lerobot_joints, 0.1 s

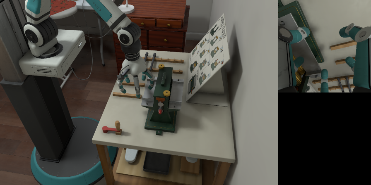R joints 15 17 117 1 43 -123, 520 -118 136, 6 0 -100, -30 95 -2, 102, tips 0 -59 147, 56 -18 146, 35 47 146, -35 48 147, -55 -18 147. Torso joints 668. Base. Camera 718 -916 835, -17 72 -67, 98 19 -5
{"j1.pos": 14.9, "j2.pos": 17.1, "j3.pos": 116.9, "j4.pos": 1.2, "j5.pos": 42.6, "j6.pos": -123.2, "grip.pos": 65, "thumb_x.pos": 0.0, "thumb_y.pos": -59.4, "thumb_z.pos": 146.6, "index_x.pos": 55.7, "index_y.pos": -18.1, "index_z.pos": 146.3, "middle_x.pos": 34.6, "middle_y.pos": 47.2, "middle_z.pos": 146.3, "ring_x.pos": -35.2, "ring_y.pos": 48.0, "ring_z.pos": 146.6, "little_x.pos": -55.3, "little_y.pos": -18.2, "little_z.pos": 146.5, "t1.pos": 667.6, "forward.pos": 0.0, "left.pos": 0.0, "turn_left.pos": 0.0}

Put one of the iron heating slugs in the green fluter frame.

{"j1.pos": 14.7, "j2.pos": 16.2, "j3.pos": 117.9, "j4.pos": 1.2, "j5.pos": 41.9, "j6.pos": -123.5, "grip.pos": 62, "thumb_x.pos": 0.0, "thumb_y.pos": -56.4, "thumb_z.pos": 146.6, "index_x.pos": 52.1, "index_y.pos": -17.0, "index_z.pos": 146.3, "middle_x.pos": 32.0, "middle_y.pos": 44.1, "middle_z.pos": 146.3, "ring_x.pos": -33.2, "ring_y.pos": 46.4, "ring_z.pos": 146.6, "little_x.pos": -51.6, "little_y.pos": -16.6, "little_z.pos": 146.5, "t1.pos": 667.6, "forward.pos": 0.0, "left.pos": 0.0, "turn_left.pos": 0.0}
